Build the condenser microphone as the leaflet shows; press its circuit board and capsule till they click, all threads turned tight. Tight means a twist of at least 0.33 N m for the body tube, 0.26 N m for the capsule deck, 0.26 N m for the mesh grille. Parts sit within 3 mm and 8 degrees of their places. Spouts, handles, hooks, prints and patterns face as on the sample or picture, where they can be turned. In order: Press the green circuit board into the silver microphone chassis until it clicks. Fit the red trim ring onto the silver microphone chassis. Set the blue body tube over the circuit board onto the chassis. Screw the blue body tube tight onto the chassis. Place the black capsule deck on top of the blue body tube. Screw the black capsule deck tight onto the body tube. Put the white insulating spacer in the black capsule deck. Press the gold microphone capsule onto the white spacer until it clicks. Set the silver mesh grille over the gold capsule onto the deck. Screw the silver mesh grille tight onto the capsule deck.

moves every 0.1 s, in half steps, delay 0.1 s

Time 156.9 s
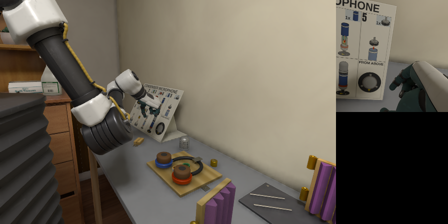C515 R479559461489591539596499529022t516522624i515573626m506543574r490540566l478540558e463540357

R572520454483536496500l500499501
R573522455482536498500
R573520455484536499500
R574522453483536501500
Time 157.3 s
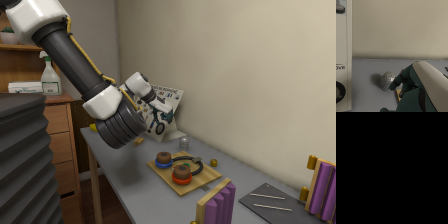C515 R495564451499595530600500504022t516522624i515573626m506543574r490540566l479539560e472534356

R576522452483536501500
R577522453483536503500
R581524451483536503500
R584526450485534504500
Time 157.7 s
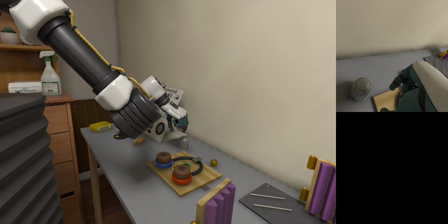C515 R514570439504599517597500475022t516522624i515573626m506543574r490540566l479539560e480528356

R586528447485534504500
R587528445487532506500
R589528446487528506500
R585528449489524505500
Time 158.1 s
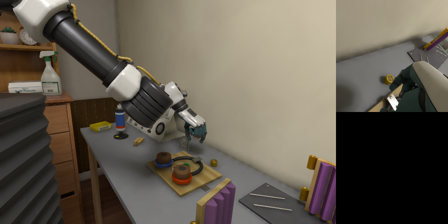C515 R532577428503600506589500454022t516522624i515573626m506543574r490540566l479539560e486521358

R576530452492520504500
R556526463496514502500
R539522473497508501500
R519510486498504499500
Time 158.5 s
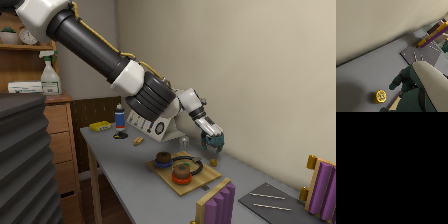C515 R546583419500600501582501443022t516522624i515573626m506543574r490540566l479539560e488519361

R504502493
hold
hold
Rt499499500i500501500m500500501
Rt499492501i501509501m499501511
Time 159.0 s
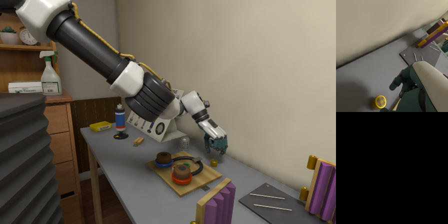C515 R548584418500600500581500442022t516522624i515573626m506543574r490540566l479539560e488519362

Rt499480501i503520501m499513533
Rt500472500i504524500m498544547
Rt501474498i505520499m500558538
Ri506514497m501544516
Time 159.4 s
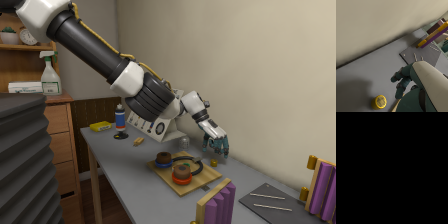C515 R548585418500600500581500442056t515503626i518592627m505556609r490540566l479539560e488519362

Ri504507498m502525502
Rm501510499
hold
hold
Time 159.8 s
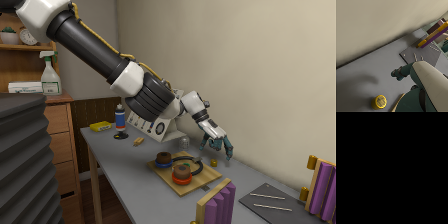C515 R548585418500600500581500442096t515488623i523603625m506605625r490540566l479539560e488519362

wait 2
R498512499t500515501i500490500m500489500
R498526499t500517501i500489500m500487500
R498536499t499515501i500489500m500488500
R498536499500500500500t499512500i501489500m500488500
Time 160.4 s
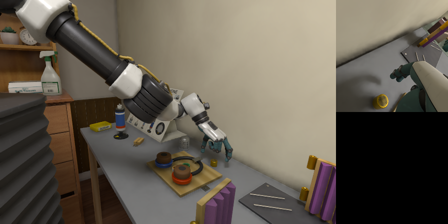C515 R548588418500600500581500442082t516500624i523595626m506597625r490540566l479539560e486521364

R498530499t500514500i500488500m500488500
R496522499t500513500i500489500m500488500
R497508498t500510500i500489500m500488500
R497502498t500500499i500499500m500499500
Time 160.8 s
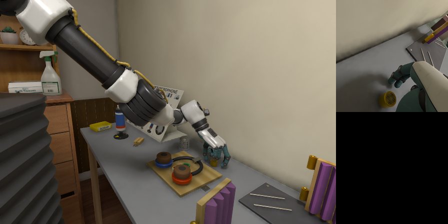C515 R548594418500600500581500442052t515515624i523581625m506583625r490540566l479539560e482524368

Rt500505499i500497499m500498499r500501499l500500498
Rt500499500i500498500m500499500r500501500l501500500
Rt500505500i500495500m500495500r500500499l500500499
Rt500500501r500500501l500500501
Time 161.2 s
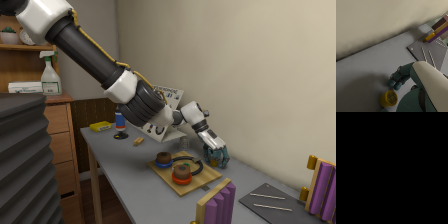C515 R548595418500600500581500442043t515519624i524577625m506578625r490540565l479539559e481524368

Rt500503500i500499500m500499500
R498494499t501508498i500496499m500497499r500500499l500501499
Rt500499500i500499500m500499500r500500501l501500500
R498494499i500501500r500500501
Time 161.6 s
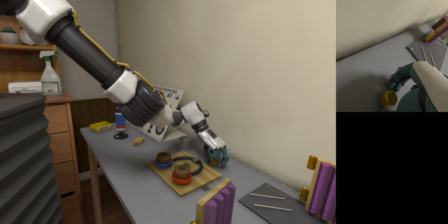C515 R548595418500600500581500442036t515523624i524573625m506574625r490540566l478539559e482524368

Ri500502501r500500501l500500501
Rt500498500i500501500
hold
Rt500505500i500494500m500496500
Ri500495500
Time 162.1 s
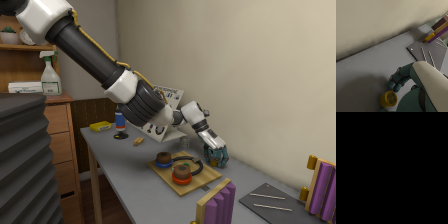C515 R548595418500600500581500442038t515520624i524573625m506574625r490540566l478539560e482524368

Ri500495500m500496500
Rt500504500i500495500m500496500
Rt500504500i500495500m500496500
Rt500504500i500495500m500496500
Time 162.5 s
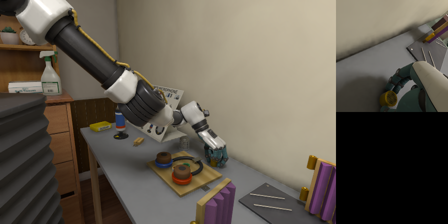C515 R548595418500600500581500442029t515525624i524568625m506569625r490540566l478539560e482524368

Rt500499500i500499500m500496500
Rt500499500m500496500
Rt500504499i500497499m501500500
Rt501511498i499495499m500499499r500500498l501500498
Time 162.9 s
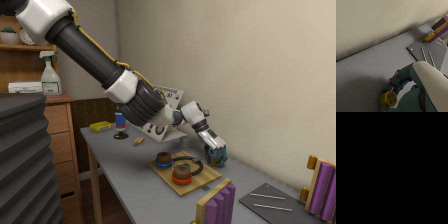C515 R548595418500600500581500442024t515526625i524564626m506565625r490540566l478539560e482524368

Rt501513497i499494499m500498499r500500497
Rm500496498r500500497l501500497
R498486499i499493498r500500497
R497468501m500495498r500500497l501500497
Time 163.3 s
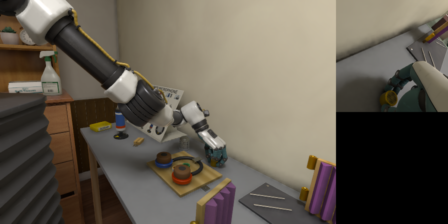C515 R548595418500600500581500442021t515528624i524564626m506565625r490540564l479539558e482524368

R493454507r500500497
R484452521500498500500
R472452542500496500500t501511497r500500497l500500498
R459450562499494502500l500500498
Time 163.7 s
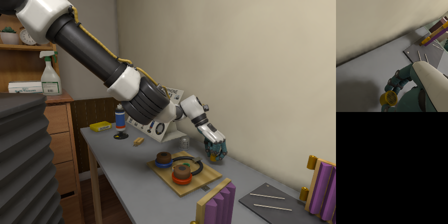C515 R547588420500600500582500442021t515528624i524563626m506565625r490540561l480539555e485522365

R446446574499492502500t501512497i499493498r500501497l500500498
R435446579500490500500l500501498
R432448577500488500500
R428450575500486500500r499501499
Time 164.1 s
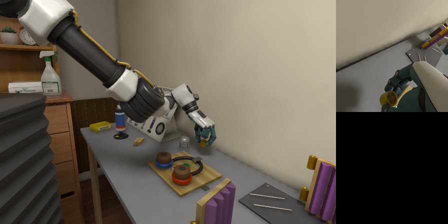C515 R539579432500600500584500446021t515528624i524563626m506565625r491540558l479540553e480524374

R425450573500486500500t502513497i499492498m500495498l500501499
R420452569500486500500r499501499
R418454565500484500500
R416454564500482500500m499494498r500502499l500501500
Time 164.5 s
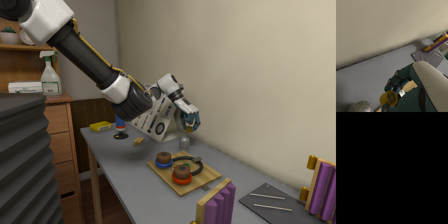C515 R523568449500600500589500455021t515528624i524563626m507565625r490541557l478541551e471527384

R413456562500482500500t502514496i498492497
R411456558500484500500
R407458556500484500500
R406458555500482500500
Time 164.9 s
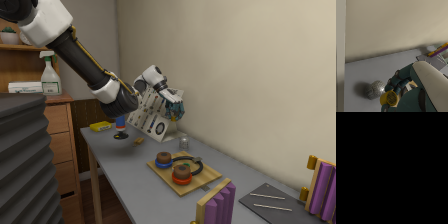C515 R508561460500600499594500465020t515528624i524563626m506565625r490543556l478542551e459528394

R403460551502482501500
R404460546502484501500
R401462544500484500500
R399464543500484500500
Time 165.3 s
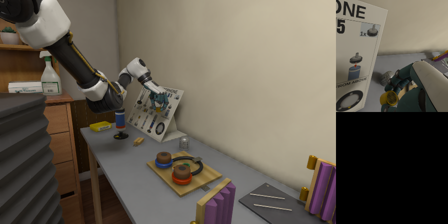C515 R486552473500600500598500478020t515529624i524563625m506565625r490543556l478542551e444528403

R397468539500484500500
R397468535500486500500
R394472533500486500500
R391472530502488501500
